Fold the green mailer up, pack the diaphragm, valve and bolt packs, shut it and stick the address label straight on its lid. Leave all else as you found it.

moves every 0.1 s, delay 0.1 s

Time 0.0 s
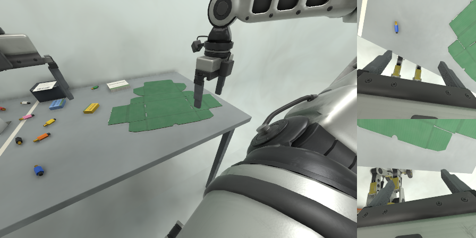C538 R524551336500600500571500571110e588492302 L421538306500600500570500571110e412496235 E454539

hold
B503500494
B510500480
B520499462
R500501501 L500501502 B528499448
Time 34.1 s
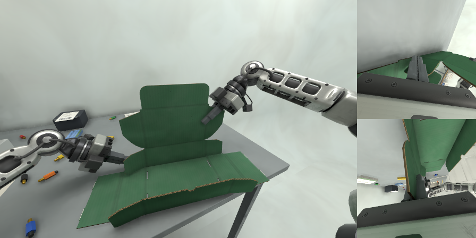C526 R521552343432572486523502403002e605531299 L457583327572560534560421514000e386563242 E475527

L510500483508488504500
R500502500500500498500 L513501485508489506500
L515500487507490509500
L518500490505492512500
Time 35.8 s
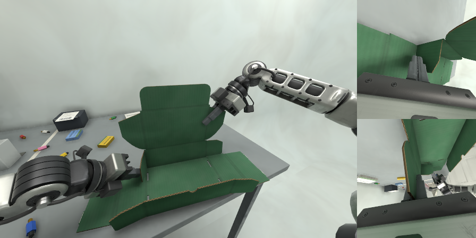C526 R521552341432572487523504403002e607532298 L469584316544568560575436518000e386559244 E475527

L526500505498498521500
L525501513498498522500
L522500519498498522500
L517500524497499522500
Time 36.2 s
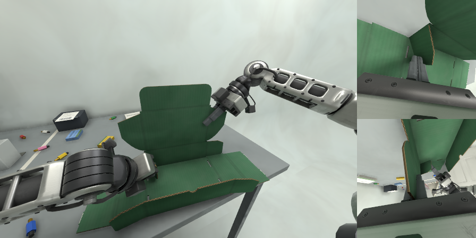C526 R522552340432572487523504403002e607532298 L479584316521578559589460521000e400552263 E475527

L512500525496500519500
L506500516497500511500
L501499503
L496496485496501496500
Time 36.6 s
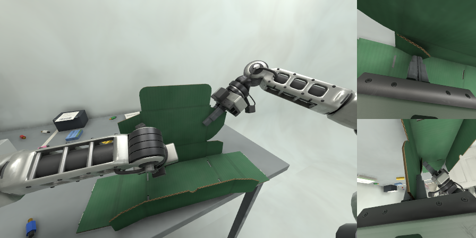C526 R522552340432572487523504403002e607532298 L485584325499583556596486523000e416544274 E475527

L492492469492502491500
L491487462489503491500
L492482462487503493500
L493478464486503494500
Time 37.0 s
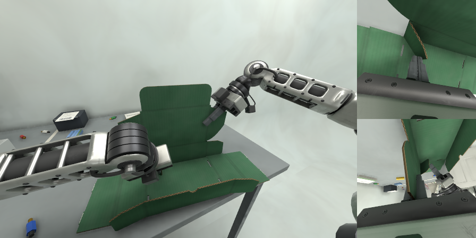C526 R522552340432572487523504403002e607532298 L482579312509589545595479522000e407543269 E475527

L493477465486503495500
L492478464487504495500
L490481463487504494500
L489486461488503493500
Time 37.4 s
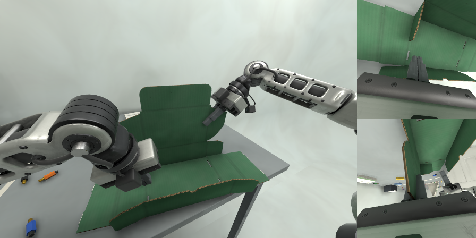C526 R522552340432572487523504403002e607532298 L478570297518595527594476522000e401541265 E475527

L490493460490503493500
L492503459493502494500
L494510461495502495500
L497509476497501497500
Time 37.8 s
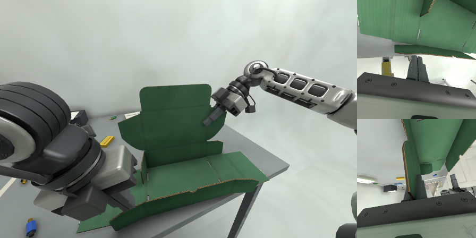C526 R522552340432572487523504403002e607532298 L474568280528595515593470522000e393545258 E475527

L499504492
hold
hold
hold
hold
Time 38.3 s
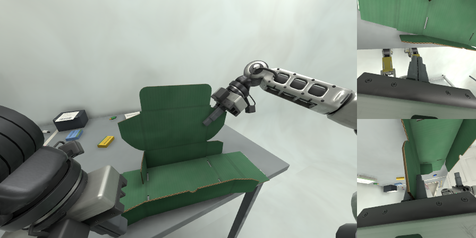C526 R522552340432572487523504403002e607532298 L474570276529595513592468522000e392546257 E475527

hold
L500500501
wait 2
L501520502501500499500
L501539504503499498500
L496541505503499498500
L489529509503499499500
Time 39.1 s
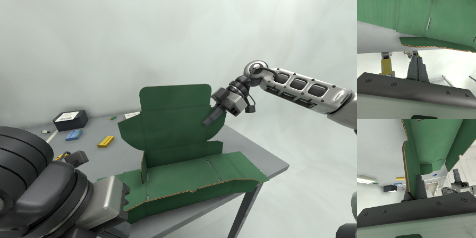C526 R522552340432572487523504403002e607532298 L474578277531594515592467522000e391551254 E475527

L484516517502499500500
L482507526501499500500
L486501532
L493500535
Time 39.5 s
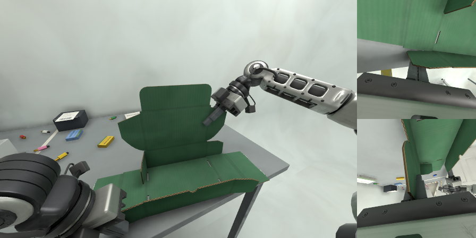C526 R522552340432572487523504403002e607532298 L467586285531593518591465522000e387557248 E475527

L504500536499500501500
L515501533498500504500
L525500526497501508500
L531501518496501511500
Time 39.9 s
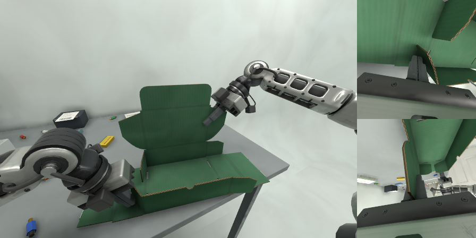C526 R522552340432572487522504403002e607532298 L471587299528595515593469522000e397554260 E475527

L535501510493501511500
L536502501492500510500
L534502490493500509500
L529502484495500507500
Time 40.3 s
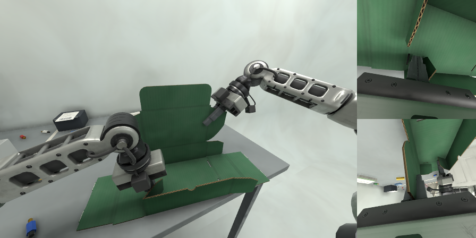C526 R522552340432572487523504403002e607532298 L483587302514599506596485523000e411550271 E475527

L518502488498500504500
hold
hold
L500500500
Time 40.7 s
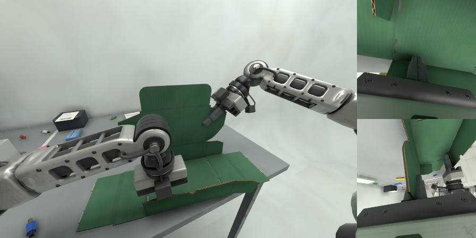C526 R522552340432572487523504403002e607532298 L491588298507600503597493524000e420548275 E475527

L498499502500500499500
L484493511503500496500
L468487519506500493500
L456481516507500490500
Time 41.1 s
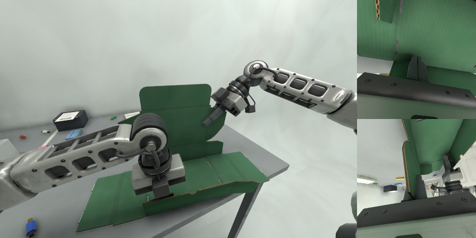C526 R521552340432572487523504403002e607532298 L489586299509599504597490523000e417548274 E475527

L452477507507500488500e451507466
L448477500506499488500
L446480497505499490500
L444483499503500492500
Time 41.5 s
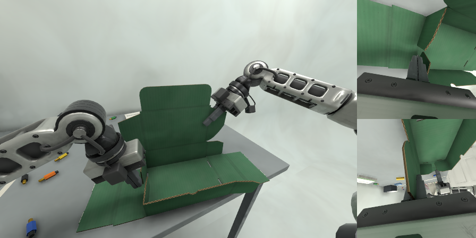C526 R522552340432572487523504403002e607532298 L469577303526596514593472522000e397550261 E475527

L443486502502500493500
R502506502495499500500 L443492500501500493500
R505505504492499501500 L445499496501500493500
R506504506490499502500 L455513494501500493500
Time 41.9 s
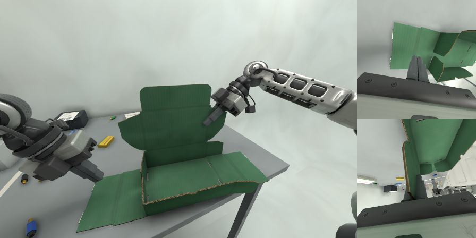C526 R522552341432572485523502403002e607532298 L445571303537591518589460521000e383551243 E475527

R506503506490499503500 L469527494502500493500
R507503507490499503500 L484536497502500492500
R508503506490500504500 L496535499502500491500
R508503507489500504500 L500523500
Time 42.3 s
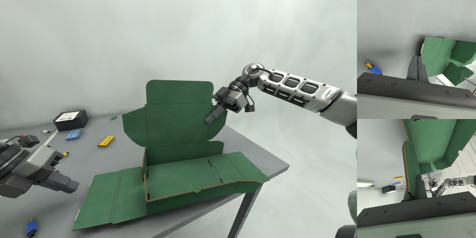C526 R524550343429566474525490404002e604532301 L430583301548585521583448519000e378560225 E475527

R508503506490500503500
R505505504493500502500 L501501501
hold
hold
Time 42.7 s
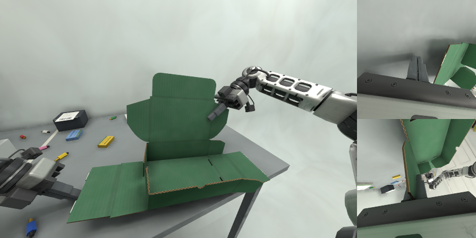C526 R526549345427560468526481405002e603531303 L430587301551583521581445519000e378561224 E475527

hold
L510501501500499499500
L520503501500499498500
L525503501500499497500
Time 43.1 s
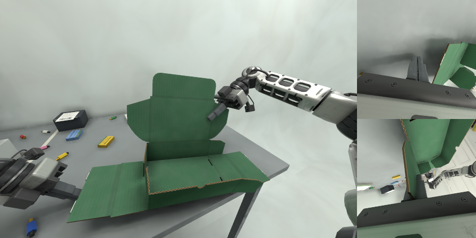C526 R526549345427560468526481405002e603531303 L433587301552583522581444519000e378561224 E475527

L525502503501499497500
L526501505502499495500
L528500506502500493500
R498509500499501498500 L530498507502500491500
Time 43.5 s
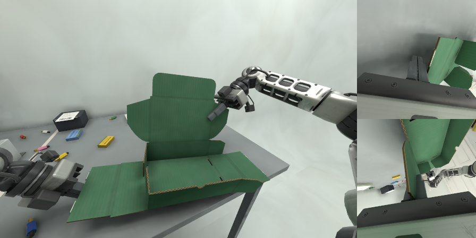C526 R526549345427560468527481405002e603531303 L444588302556579524577439520000e380564227 E475527

R495512499500501495500 L530494509503500490500
R492514498501500493500 L527487508502500491500
R492514498501500493500 L524480507502500493500
R492514498501501494500 L524477507
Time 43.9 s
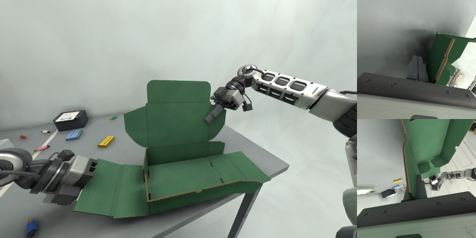C526 R523552345433568469525480405002e601530305 L457583305567569526567428517000e384568233 E475527

R492514498500501494500e496495503 L524477507501500499525
R494514499500500495500 L525478507500500498500
L525480508501500494532
L526486508503500488500
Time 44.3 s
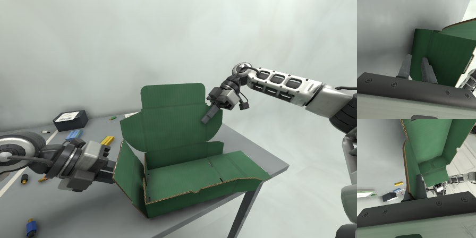C526 R521552345436570470524480405003e599528306 L467573308570566527564425516049e387566242 E475527

L524492507504500484500
L515497504503500488500
hold
hold
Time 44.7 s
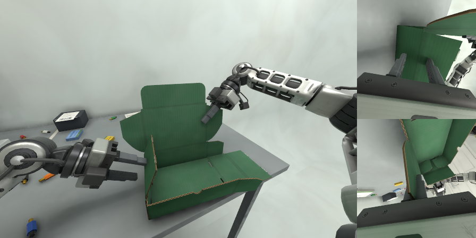C526 R521552345436571470524481405003e599528306 L474571309579553530552416513048e389571242 E475527

hold
R500514493 L512502501499499505511
R501515489 L521503501498498510513
R501515490 L520503502498498514500
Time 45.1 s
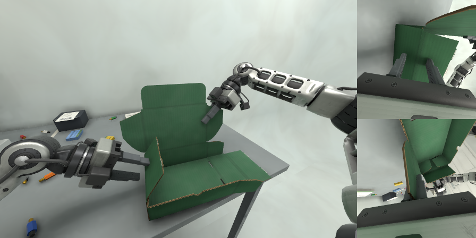C526 R521552343436571470524482405003e600528305 L476571309577557530555418514059e390571243 E475527

L512505503497498516500
L505505503496498518500
L503505502496498519500
L503506503497498519500
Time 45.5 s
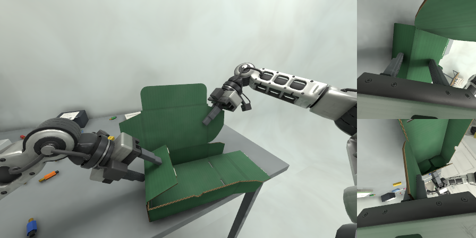C526 R522552342436570470524481405003e601529304 L481572310561574529572433519061e394562254 E475527

L503506503497498519505
L503507503497498519500
L503508504498498519500
L502508504499498519500
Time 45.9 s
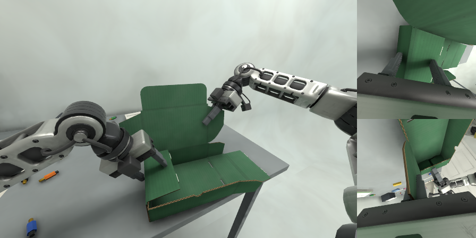C526 R522552342436570470524481405003e601529304 L482574310538588528587455523066e400552263 E475527

L501509505499497519500
L499512506501497519500
L498515507504498518493
L495517508507498517500
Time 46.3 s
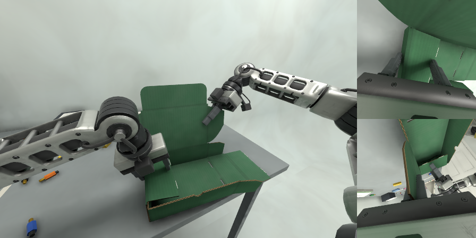C526 R521552342436570470524481405003e601529304 L483578312509595531595482526065e411543272 E475527

L493517509509498516479
L492520510510499515500
L493520510510500513490
L490517506506500508500
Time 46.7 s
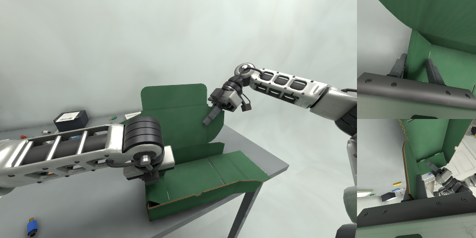C526 R522552342436571470524481405003e601529304 L479583314489590541596500527042e415540274 E475527

L490512503502500502490
L488509501500500501484
L488507500499500502490
L490505501499499502490
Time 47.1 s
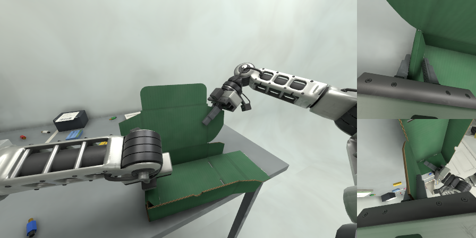C526 R521552342436570470524481405003e601529304 L477585314487588546597501525027e413540273 E475527

L492505501499499502490
L493504501499499502490
L494504501499499502490
L495503501499499503490
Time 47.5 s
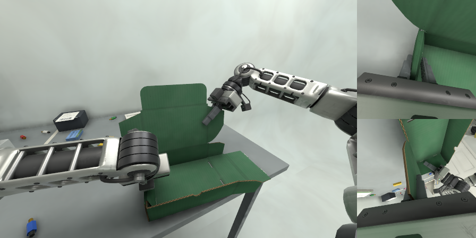C526 R521552342436570470524481405003e601529304 L476585314488588546597500526020e412540273 E475527

L495503501499499503490
L496507502499499503491
L497512502499500502492
L497517502
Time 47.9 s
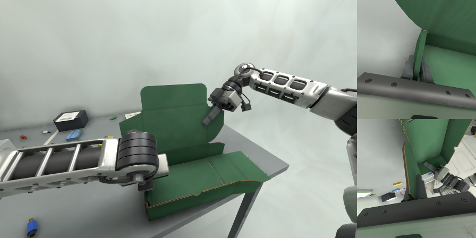C526 R522552342436570470524481405003e601529304 L475586314487588546597500526013e412540273 E475527

L498521502
L498520502
hold
hold
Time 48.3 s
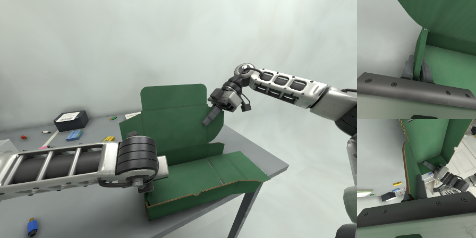C526 R521552342436570470524482405003e601529304 L475587314488587548597500526014e412541273 E475527

L501513502497500503510
L506507503497500503531
L509501505
L509496505499499502494
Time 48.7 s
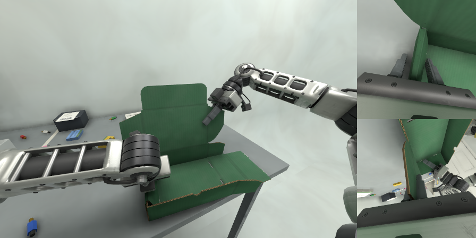C526 R521552342436570470524481405003e601529304 L477587314487588545597502525044e415541274 E475527

L500496502
L494497500501500500490
L491499499501500501485
R499514499 L492500499
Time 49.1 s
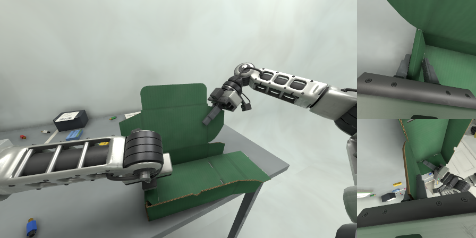C526 R522552342436571470524481405003e601529304 L476586314486588545597502526025e414540274 E475527

hold
hold
L498501501
L498501501500499500482
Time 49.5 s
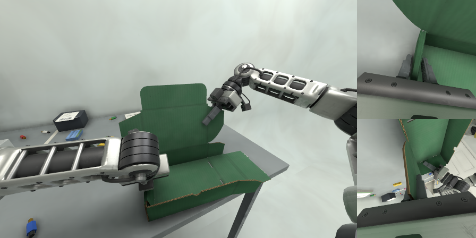C526 R521552342436571470524481405003e601529304 L475586314485588545597503526024e413540273 E475527

L499501501
hold
L501501501499500501500
L501503501499500501497
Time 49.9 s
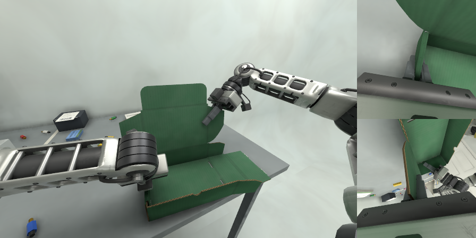C526 R522552342436571470524481405003e601529304 L475586314486588546596501526009e412540272 E475527

L500508501
L500513501
L500519501
L500521501
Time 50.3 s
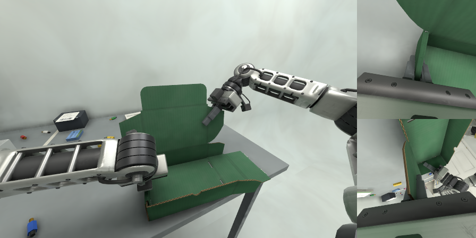C526 R521553342436571470524481405003e601529304 L475587314487587547597500526009e412541273 E475527

hold
hold
hold
L500519501498500502504
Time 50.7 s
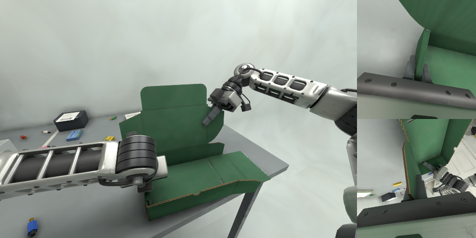C526 R521552342436571470524481405003e601529304 L475587314487588546596501526009e412541273 E475527

L500521501
L500521501
hold
hold
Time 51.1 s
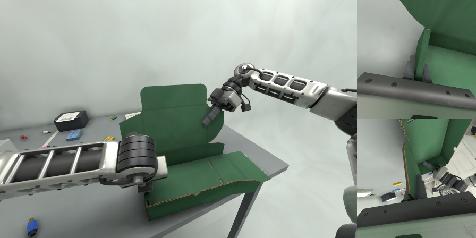C526 R521552342436571470524481405003e601529305 L475588314487588545596501526009e412541273 E475527

hold
hold
R499507500498501497523 L500513502
R501500501 L500508502
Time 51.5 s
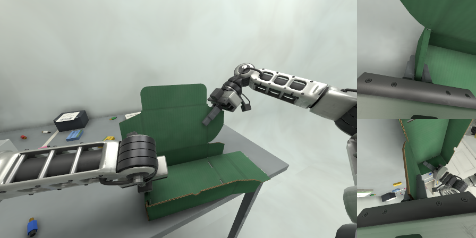C526 R521552342436571470524481405003e601529304 L475588314487588545596501526009e412541273 E475527

R507486505 L500507502
R517476510500500500500 L500506502
R522474512
R522475512
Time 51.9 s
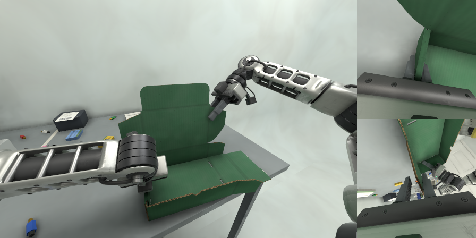C526 R528545344437572469523479405026e600527304 L475588314487589545597501526009e412541272 E475527

R522475512
R519477512 L498506501
R502486510 L489506503
R482496508 L476506507
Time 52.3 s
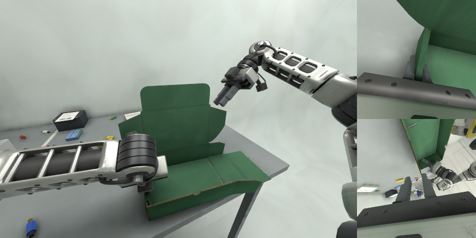C526 R534536349437571469523479405026e597524306 L473588314487589545597501526009e410541272 E475527

R466501509e482490512 L463505510
R459501512e476488514 L456505511
R456501513 L453504511
R455501512 L452504511
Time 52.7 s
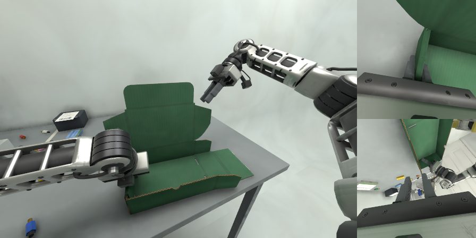C526 R518535353438572469523479405026e588519312 L458587318487589545597501526009e399540264 E475527

R455501512 L452503511
R455500512 L452503511
R456500512 L453502512
R456500512 L453502512
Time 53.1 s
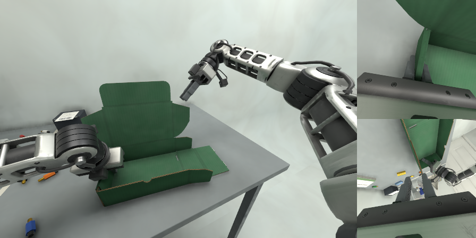C526 R501535358438572469523479405026e577517317 L441587323487589545597501526009e391540256 E475527

R456501512 L453501511
R457500512 L454501511
R463500510 L461501509
R474501507501499501497 L470501507
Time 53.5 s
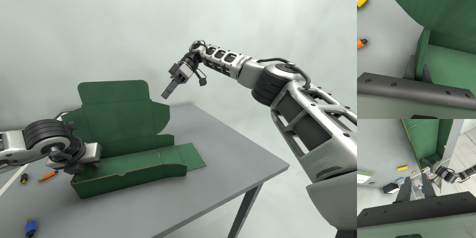C526 R481535363438572469523479405026e554516323 L420587328487589544597501526009e384540246 E475527

R499505503506495504500 L483500504
R523508500512489507497
R541514498519483511500e552509496
R546519496524478513495
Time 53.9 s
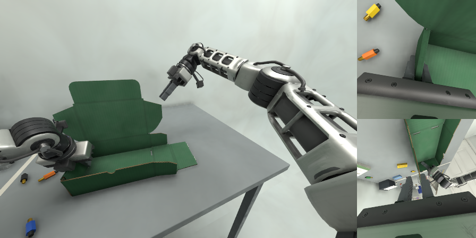C526 R488538364435571471539498408020e563518322 L416587329487588545597501526009e383540244 E475527

R542523494526476514500
R533526493527475513496
R520529493527476513500
R510531493527476513500
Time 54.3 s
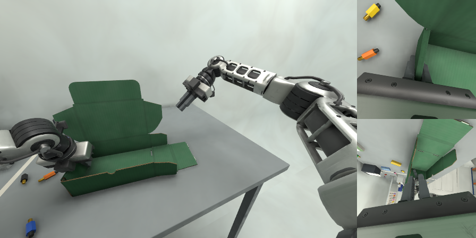C526 R502549361431568475563540434011e582527318 L416587329487589545597501526009e383540244 E475527

R501535493528476512500 L499501501
R495539492529476511495
R489543491529477511500e511519495
R484545490528478511495e506517497
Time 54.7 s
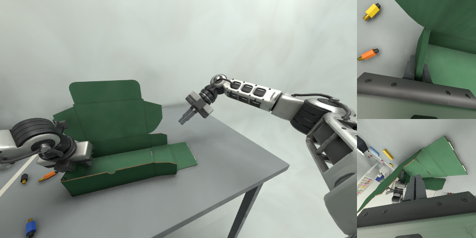C526 R501563358428566479570567475001e587534316 L416588329487589545597501526009e383540244 E475527

R482540490524481509500
R483532492518486507500
R489517495510492504500
hold
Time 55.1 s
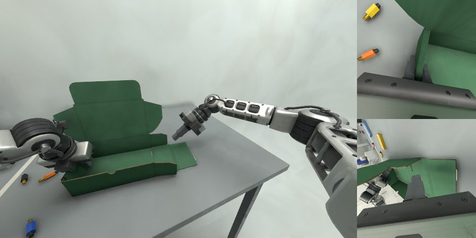C526 R494579354425564481562577515000e588541315 L416588329487589544597501526009e383540245 E475527

hold
hold
R493502519500500501500 L499503500
R486505535499500502500 L499505500
R479509532499501503500
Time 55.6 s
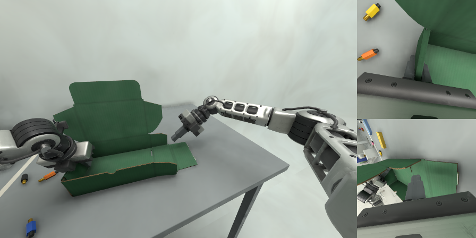C526 R493579357425563481561577517000e585543317 L416588329487588545597501526009e383540245 E475527

R477511519500502504500
R477508503503506505500
R482505489506509504500
R494502478508512503500e533494485
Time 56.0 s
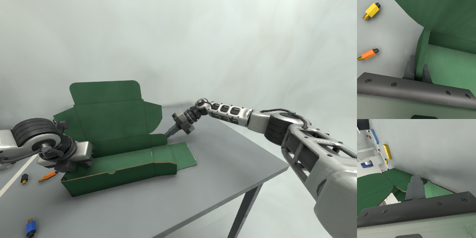C526 R483583365421559484557581515000e576546321 L416588329487589544597501526009e383540245 E475527

R503501473509514502500e537489482
R503501474511515501500e532484483
R498500476511514499500e518480490
R492500478510511496500e502475498
